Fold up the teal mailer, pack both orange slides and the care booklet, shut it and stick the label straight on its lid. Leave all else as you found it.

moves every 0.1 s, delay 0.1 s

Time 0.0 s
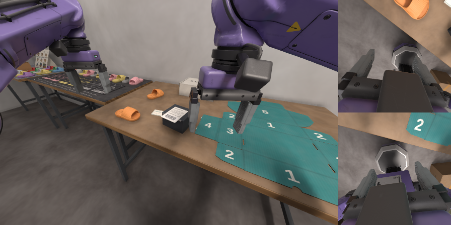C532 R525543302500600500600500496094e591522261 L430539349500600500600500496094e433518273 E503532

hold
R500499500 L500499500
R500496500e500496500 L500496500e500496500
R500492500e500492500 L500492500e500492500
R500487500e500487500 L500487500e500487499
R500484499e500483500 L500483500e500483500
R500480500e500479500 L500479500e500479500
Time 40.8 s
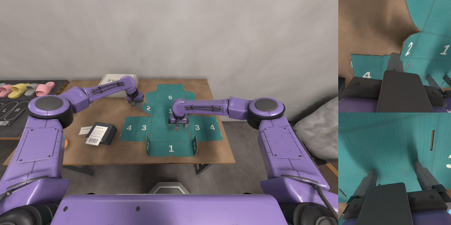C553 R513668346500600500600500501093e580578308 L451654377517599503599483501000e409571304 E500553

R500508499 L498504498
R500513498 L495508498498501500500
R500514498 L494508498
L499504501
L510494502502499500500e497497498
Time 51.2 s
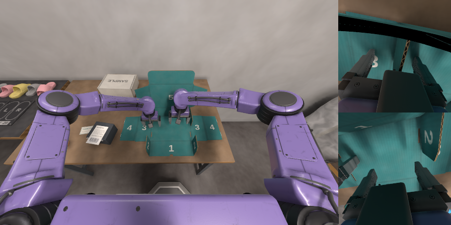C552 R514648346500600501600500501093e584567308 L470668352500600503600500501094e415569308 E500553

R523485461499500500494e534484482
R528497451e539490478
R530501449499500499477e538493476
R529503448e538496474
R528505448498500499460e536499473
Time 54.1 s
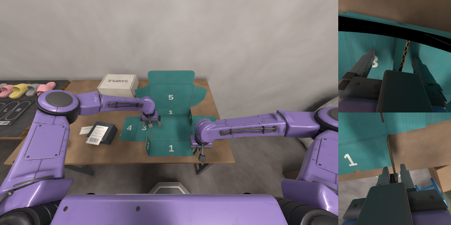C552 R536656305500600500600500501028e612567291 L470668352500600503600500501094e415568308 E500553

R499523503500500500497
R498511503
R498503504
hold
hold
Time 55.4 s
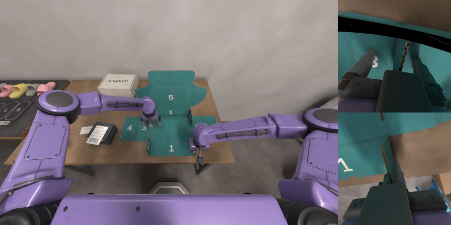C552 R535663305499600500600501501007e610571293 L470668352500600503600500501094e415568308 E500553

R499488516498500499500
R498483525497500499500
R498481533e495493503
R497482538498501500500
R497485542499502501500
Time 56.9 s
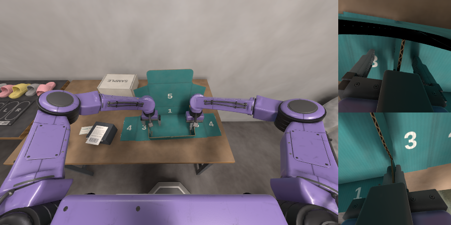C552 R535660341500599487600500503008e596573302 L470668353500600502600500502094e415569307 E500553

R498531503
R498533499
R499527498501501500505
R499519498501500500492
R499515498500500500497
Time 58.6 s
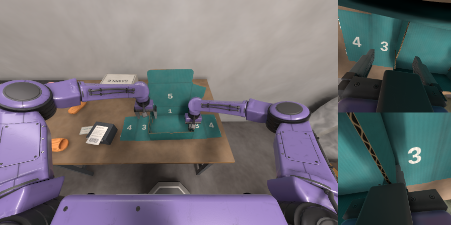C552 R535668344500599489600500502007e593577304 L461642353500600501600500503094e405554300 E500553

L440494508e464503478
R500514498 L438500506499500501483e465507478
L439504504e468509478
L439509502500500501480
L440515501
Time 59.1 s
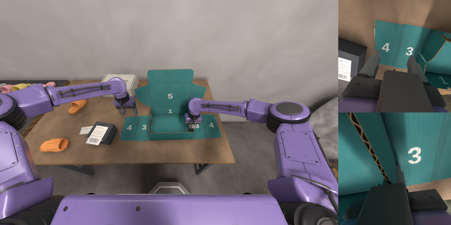C552 R535668344500599489600500502007e594577304 L437641354500600500600500504053e392556292 E500553

L445521501500500500460
L458535501499500500460
L474546501499500500482e495521500
L488538502
hold
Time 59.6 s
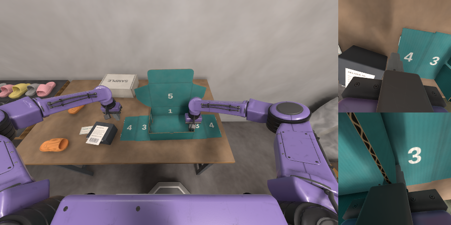C552 R535668344500599489600500502007e594577304 L417654353500600500600500504000e384563285 E500553

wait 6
L501502502
hold
hold
hold
L501520502
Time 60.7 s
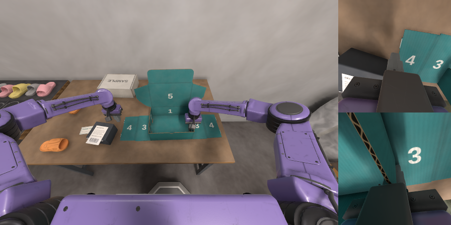C552 R535668344500599489600500502007e594577304 L417657354500600500600500504000e384565286 E500553

L501537502
L501541502
L501529502
L503514502
L504506502
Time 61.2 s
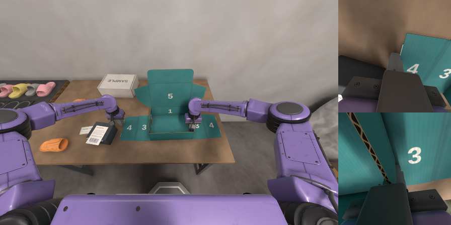C552 R535668344500599489600500502007e594577304 L417669353500600500600500504000e387570290 E500553

L506503502e500503500
L506502502
L506500502
L506496502
L506492502500500498500
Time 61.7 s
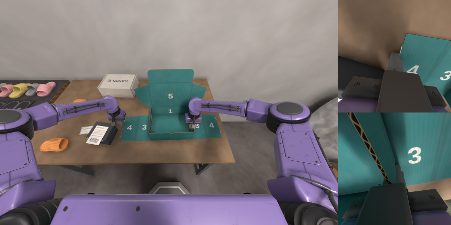C552 R535668344500599489600500501007e594577304 L418669354499600500600501504000e387570290 E500553

L506488502500500497500
L508485502500500494500
L510482502500500492500
L512480503500501488500
L516478503500501485500
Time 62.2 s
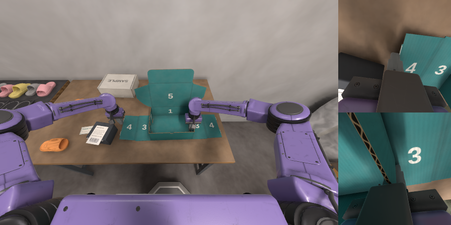C552 R535668344500599489600500502007e594577304 L419663354505600501600495505000e385568287 E500553

L520478503501501482500
L526478502501501481500
L533481503500501480500
L539487503500501479500e495512495
L540499503500500478500e498516499
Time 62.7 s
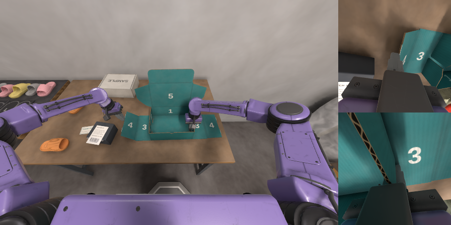C552 R535668344500599489600500501007e594577304 L428652355531595502595469504000e380568283 E500553

L536513503500500479500e499522501
L523519504500500483500e502520503
L514524502500500487500
R500514498 L507527501500500491500
L505524501500500494500
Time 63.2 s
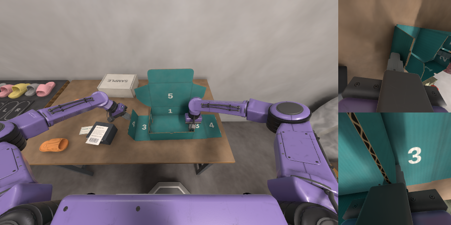C552 R535668344500599489600500501007e594576304 L439657355555583502583445503000e381577283 E500553

L504505502500500495500
L506484502500500496500
L513472503500500496500
L520471503500500497527
L529475504500500496500
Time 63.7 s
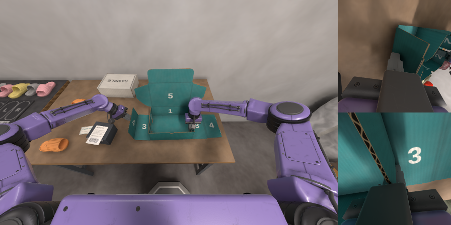C552 R535668344500599489600500502007e594576304 L442654355561579503579439503000e380576283 E500553

L535480504500500496540
R501514498e497505501 L539486504500500496525e507499509
Re499510500 L539491504500500496515
L540495504500500496500
L539497504500500496484
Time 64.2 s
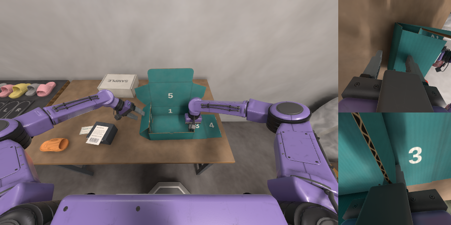C552 R535668344500599489600500502007e594577304 L458646355566575503575434503060e383575287 E500553

L537496504500500496500
L531497503
L520498503
hold
hold
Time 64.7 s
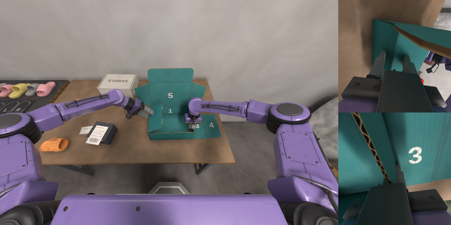C552 R535668344500599489600500502007e594577303 L471644356569572503572431503043e387575291 E500553

L501502502
hold
L502503502
L505505503499501507500
L508507503499501514500
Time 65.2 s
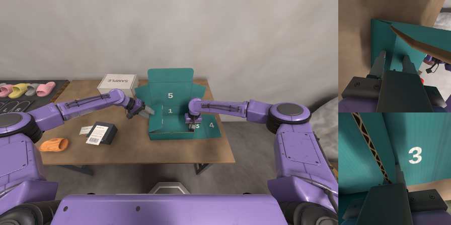C552 R535668344500599489600500502007e595577304 L471644356568573503573432503044e388574291 E500553

L510510503499500519500
L509513503499500521508
L508516503499500521500e529481519
L509519503499500521513
L506519503499500521500
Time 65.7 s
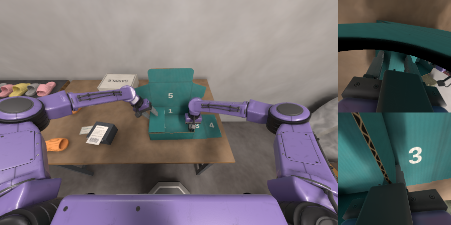C552 R535668344500599489600500502007e594578304 L474648356546589502589454503058e397566298 E500553

L503520503499500521503
L501523503499500521500
L498524503499499520500
L495524503500500519500
L492524502500500518494e530501509
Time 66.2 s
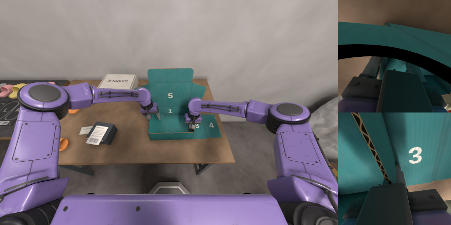C552 R534668344500599489600500502007e594578304 L475657356516599501599484504061e413560305 E500553

L490525502500500513500
L488523502499500509487
L489517501
L490511501
hold
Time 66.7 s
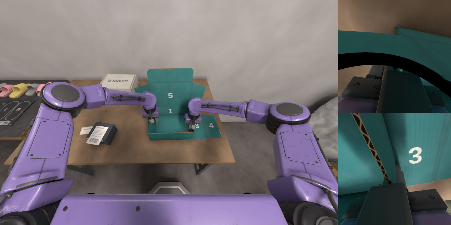C552 R534668344500599489600500502007e594578304 L471665356500600500600500504044e422562308 E500553

hold
L496504502500500500481
hold
L496503502
R501514498
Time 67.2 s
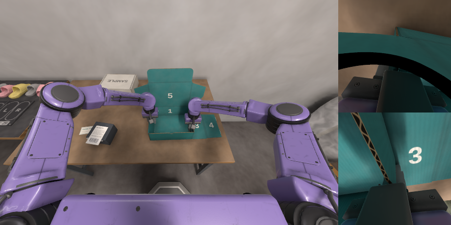C552 R534668344500599489600500502007e594578304 L470665356500600500600500504027e421562308 E500553

L496503502500500500482
hold
hold
R501514498
L500505502
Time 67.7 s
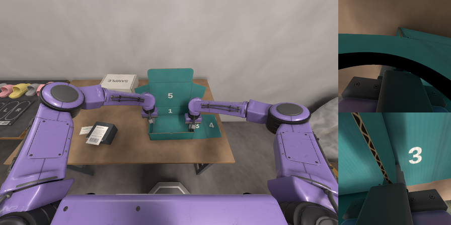C552 R534668344500599489600500502007e594578304 L469665356500600500600500504015e421562308 E500553

L500507502
L500510502
L500512502
L500515502
L501517502
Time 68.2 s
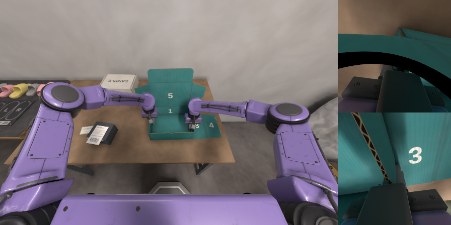C552 R535668345500599489600500502007e594578304 L469666357500600501600500504014e421562309 E500553

L501518502499500500504
L501518502
L501517502499501500507
hold
hold
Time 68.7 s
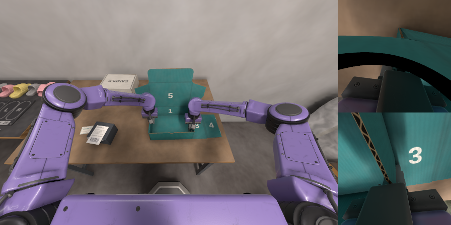C552 R535668345500599489600500502007e594578305 L469667357499600500600501504015e422563310 E500553

hold
hold
L501511502
L501507502
L501503502
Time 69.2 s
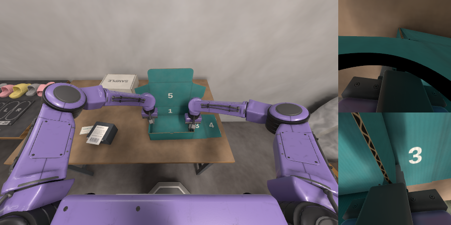C552 R535668344500599489600500502007e594578304 L469667357499600500600501504015e422563309 E500553

L501500502500500499510e496499499
L501499503e497501500
Le498501500
hold
R501514498
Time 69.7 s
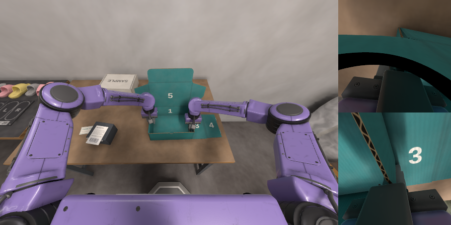C552 R535668344500599489600500502007e594577304 L469666356500600500600500504025e421562308 E500553

hold
hold
L500502502500500500493
hold
R502514498 L501502502
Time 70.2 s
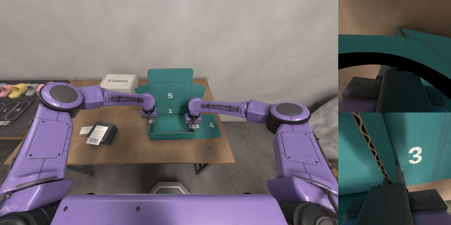C552 R534668344500599489600500502007e594577304 L469666356500600500600500504018e421562308 E500553

hold
hold
hold
L500503502500500501491
hold
hold
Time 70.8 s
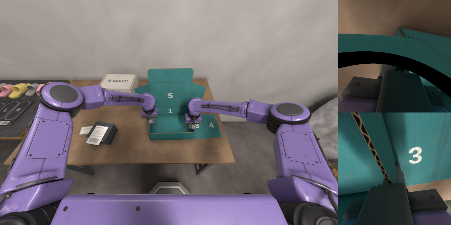C552 R535668344500599489600500502007e594577304 L469666356500600500600500504013e421562308 E500553

L501503502500500500494
L501504502
L501507502
L501510502
L501514502
L501517502499500500504
L501520502
